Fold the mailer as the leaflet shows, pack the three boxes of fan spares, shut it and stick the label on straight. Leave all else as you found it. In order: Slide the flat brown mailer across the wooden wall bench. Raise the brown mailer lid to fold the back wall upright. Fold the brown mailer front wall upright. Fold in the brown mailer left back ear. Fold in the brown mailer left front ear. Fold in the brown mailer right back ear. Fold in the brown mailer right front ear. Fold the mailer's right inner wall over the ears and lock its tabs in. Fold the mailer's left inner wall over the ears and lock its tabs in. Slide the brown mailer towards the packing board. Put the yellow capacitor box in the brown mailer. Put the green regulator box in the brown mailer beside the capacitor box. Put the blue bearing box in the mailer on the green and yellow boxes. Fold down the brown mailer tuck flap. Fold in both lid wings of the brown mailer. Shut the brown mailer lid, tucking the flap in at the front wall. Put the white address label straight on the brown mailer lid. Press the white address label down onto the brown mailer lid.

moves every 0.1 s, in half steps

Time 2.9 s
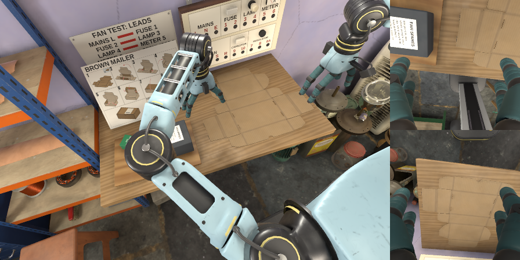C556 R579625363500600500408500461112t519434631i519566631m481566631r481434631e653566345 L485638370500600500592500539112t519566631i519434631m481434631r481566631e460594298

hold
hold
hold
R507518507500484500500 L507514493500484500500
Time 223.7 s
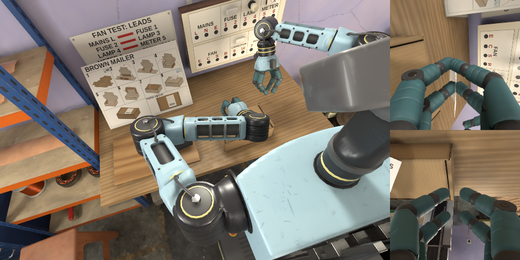C556 R547656396507591458596505527012t518486631i519514631m481514631r481486631e603606372 L508656376468552579495416553000t519499628i519492632m481497630r481506630e447621328

L581508466501456513500e683388589
L577508469502456515500e695368558
L572508470502454515500e692394526
L570506469501454513500e676428499
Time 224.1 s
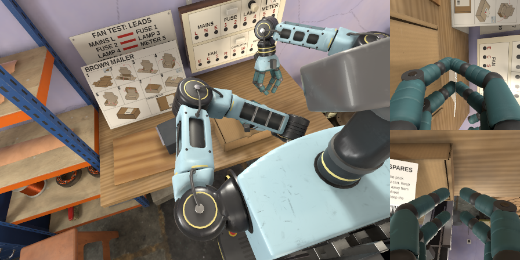C556 R547656396507591458596505527012t518486631i519514631m481514631r481486631e603606372 L521658371444546569490413549000t519499628i519492632m481497630r481506630e479602340

L551504476500468507500e621460489
hold
hold
L499500497
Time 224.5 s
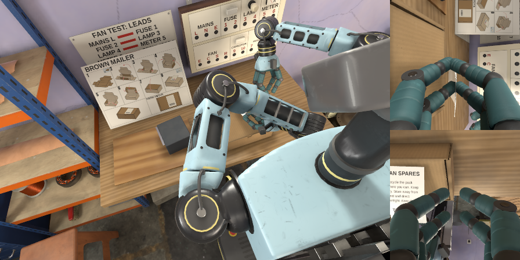C556 R547656396507591458596505527012t518486631i519514631m481514631r481486631e603606372 L526658369436544562487413548000t519499628i519492632m481497630r481506630e495597338

L499500497498500499500
hold
R498500496
R477506492 L499508497500498500500
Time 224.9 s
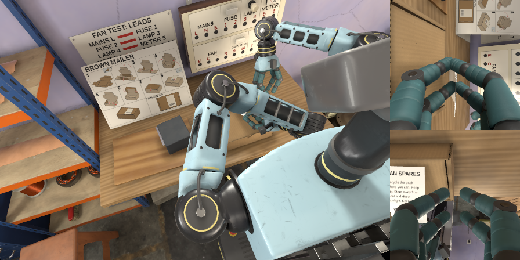C556 R547656396507591458596505527012t518486631i519514631m481514631r481486631e603606372 L526658369436545562486413548000t519499628i519492632m481497630r481506630e495597338

R453512489 L499518497500496500500
R436518485 L500526493496496500500
R434520481 L499528490490496496500
R440522478500500500500 L501528487484498495500
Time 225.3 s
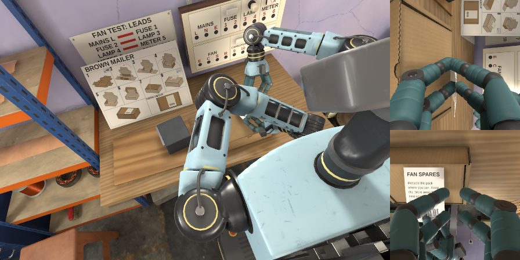C556 R537660394507590458596505527012t518486631i519514631m481514631r481486631e596607372 L526663368434547559484415551000t519499628i519492632m481497630r481506630e496599338

R450524475 L502526485483498494500
R456526472 L502526485481500493500
R460528470 L502524485483500494500
R463528469 L502518489487500494500
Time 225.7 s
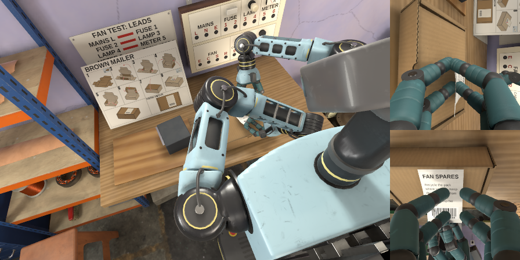C556 R529664390508590458596504527012t518486631i519514631m481514631r481486631e590610372 L527668366436556553481422560000t519499628i519492632m481497630r481506630e494602339

R464526470
R475518477 L500502496
hold
hold
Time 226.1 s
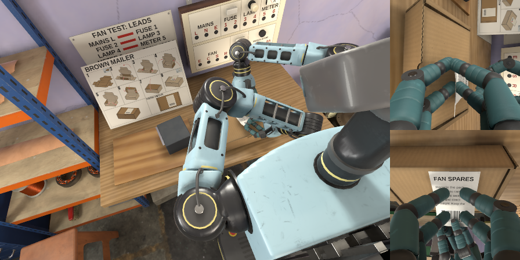C556 R525668386507590458596504527012t518486631i519514631m481514631r481486631e587612371 L527669365437557552480423561000t519499628i519492632m481497630r481506630e494603339

hold
hold
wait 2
L497498498
R498498496
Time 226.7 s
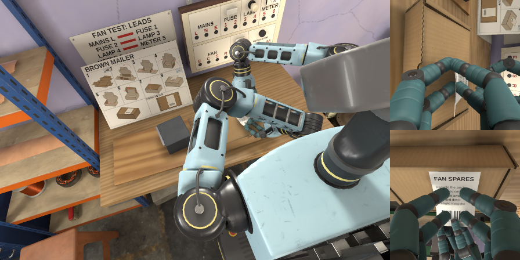C556 R525668386507590458596505527012t518486631i519514631m481514631r481486631e587612371 L527669365437557552480423561000t519499628i519492632m481497630r481506630e494603339

hold
hold
hold
R498514489
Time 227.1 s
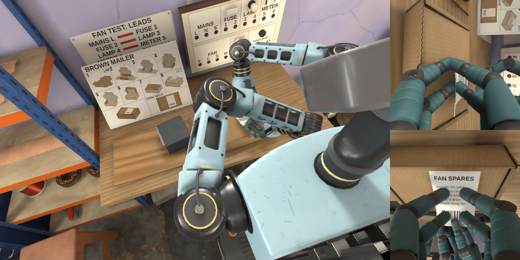C556 R525667386507590458596505527012t518486631i519514631m481514631r481486631e587612371 L527668365437557552480423561000t519499628i519492632m481497630r481506630e494602339

R496530481
R497536479
R499532487
R500526493
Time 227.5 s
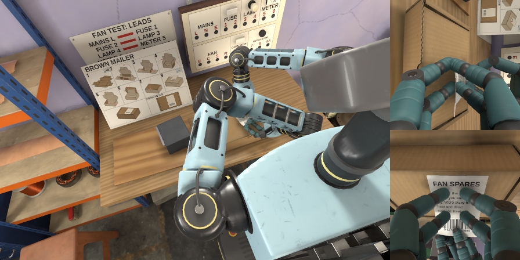C556 R524673384507590458596505527012t518486631i519514631m481514631r481486631e587614371 L527668365437557552480423561000t519499628i519492632m481497630r481506630e494602339

R499522497
R499518497i500501501
hold
Ri500502502
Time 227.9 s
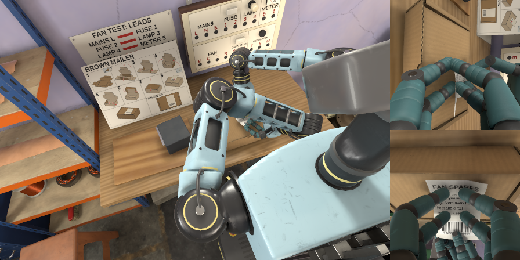C556 R524674384507591459596505526011t518485631i519512629m481514631r481486631e587615371 L527668365436557552480423561000t519499628i519492632m481497630r481506630e494602339

hold
Ri500503503
Rt500501500
Ri500504503 L498498499
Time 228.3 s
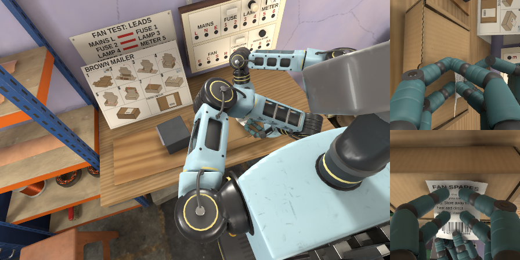C556 R525674384507591459596504526011t518485631i519512630m481514631r481486631e587615371 L527669365436557552480423561000t519499628i519492632m481497630r481506630e494603339

Rt501501500 Lt500481487i500537472m500533474r500468476
Ri500505504 Lt500493496i500515493m500513493r500488494
Lt500501500i500499500m500499500r500501500
Ri500506504 Lt500503500i500497500m500497500r500503500
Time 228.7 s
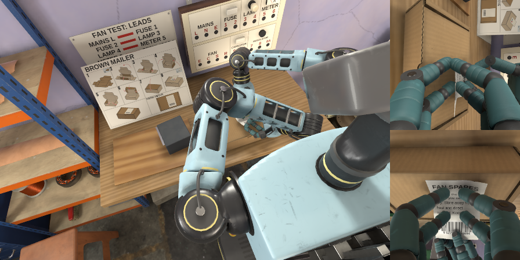C556 R525674384507591459596504526010t519486631i519512630m481514631r481486631e587615371 L527668365436557552480423561000t519501628i519489633m481495631r481508630e494603339

Lt500505500i500496499m500495500r500505500
Ri500507504 Lt500511502i500494499m500489500r500511501
Lt500511503i500495499m500488500r500508501
Ri500508504 Lt500510502i500497499m500489500r500504501
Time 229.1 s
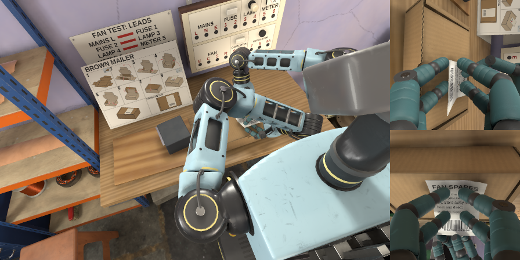C556 R525674384507591459596504526009t519486631i519512630m481514631r481486631e587615371 L527668365436557552480423561011t519511630i519484632m481484631r481516631e494602339

Lt500506501m500492499
Ri500509504
Rt499501500
Rt499500501i500510505 Lm500499500
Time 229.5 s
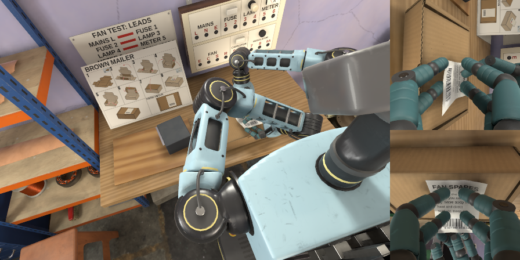C556 R524674384507591459596504526009t519487631i519512630m481514631r481486631e587615371 L527668365436557552480423561016t519516631i519484631m481479630r481516631e493603339

Lm500501500
Rt500499500 L500500496m500503500r500501500
R499516497i500511504 L500500493m500504500
Ri500511504 L501500491m500504500
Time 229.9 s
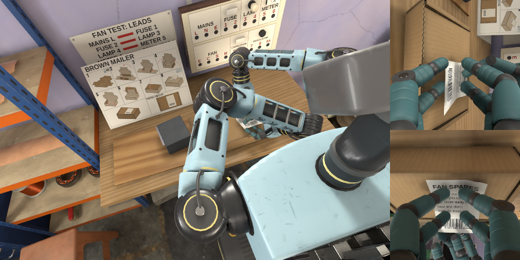C556 R524674384508591459596504526010t518486631i519512631m481514631r481486631e587615371 L527668365436557552480423561016t519516631i519484631m481481631r481516631e494603339

Ri500512504 L501500491m500503500
L502498489m500503500
L502498489
Ri500512504 L503498488
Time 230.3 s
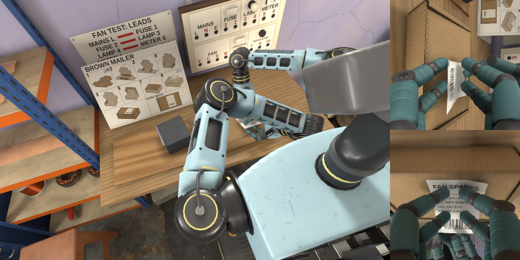C556 R524674384508591459596504526010t518486631i519512631m481514631r481486631e587615371 L527668364436557552480423560016t519516631i519484631m481484632r481516631e494603339

Ri500513504 L503500488
L501500487
L502498485
Ri500513505 L502498485m500501499
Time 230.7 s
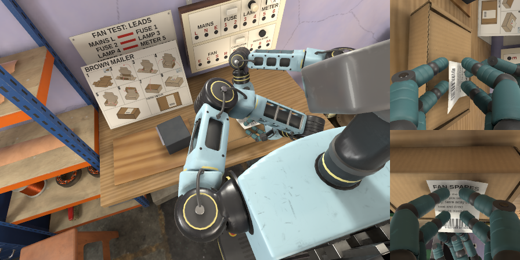C556 R524674384507591459596504526011t518486631i519513631m481514631r481486631e587615371 L527669363436557552480423560016t519516631i519484631m481484632r481516631e494603339

Ri500514505 L504498486
Lm500501498
hold
Ri500514505 Lm500499500
